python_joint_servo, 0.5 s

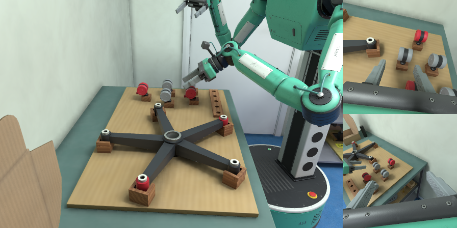R joints 12 29 22 140 -115 91 -9, 487 -301 342, 75 49 -46, 57 -82 6, 110. L joints 40 35 -65 120 6 -71 -120, 594 82 134, 79 -20 -58, -24 -97 0, 60. Torso joints 664. Base. Camera 883 1048 537, -20 -85 -48, -97 23 1
right.servo_j([0.217, 0.513, 0.386, 2.450, -2.010, 1.592, -0.150])
right.gripper.move(0.110)
left.servo_j([0.700, 0.611, -1.128, 2.088, 0.097, -1.248, -2.092])
left.gripper.move(0.060)
torso.move(0.664)
base.move(0.000, 0.000, 0.000)

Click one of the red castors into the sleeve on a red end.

right.servo_j([0.218, 0.513, 0.385, 2.450, -2.011, 1.592, -0.149])
left.servo_j([0.598, 0.564, -1.204, 2.166, -0.064, -1.304, -2.051])
